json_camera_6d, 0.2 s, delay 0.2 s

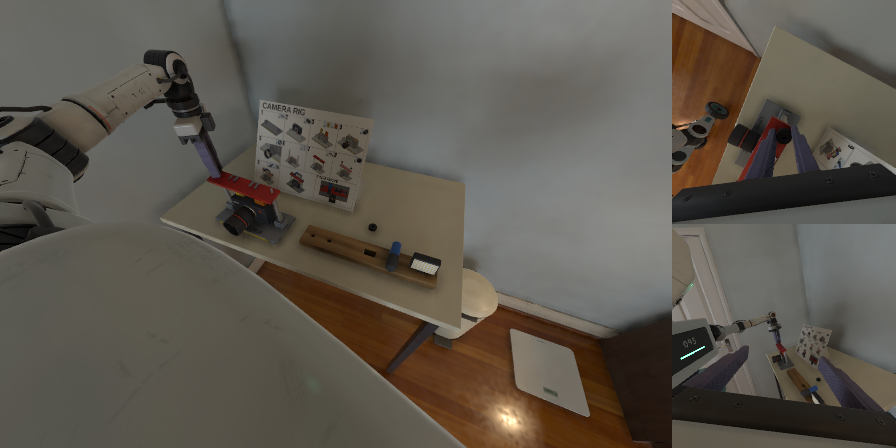R 354 33 195, -77 -42 47, 61 -30 73, 128. L -359 -163 676, 1 66 75, -20 -74 65, 27. Base. Head 38 48. Camera 1362, 0 -67 -74
{"right": {"position": [0.354, 0.033, 0.195], "rotation": [0.167, -0.856, -0.489, 0.612, -0.299, 0.732], "gripper": 0.128}, "left": {"position": [-0.359, -0.163, 0.676], "rotation": [-0.980, 0.152, -0.126, -0.198, -0.735, 0.648], "gripper": 0.027}, "base": [0.000, 0.000, 0.000], "head": [0.664, 0.836]}

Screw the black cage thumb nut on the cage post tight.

{"right": {"position": [0.354, 0.033, 0.195], "rotation": [0.167, -0.856, -0.489, 0.612, -0.299, 0.732], "gripper": 0.128}, "left": {"position": [-0.359, -0.162, 0.675], "rotation": [-0.794, -0.447, 0.413, 0.608, -0.597, 0.523], "gripper": 0.000}, "base": [0.000, 0.000, 0.000], "head": [0.664, 0.836]}
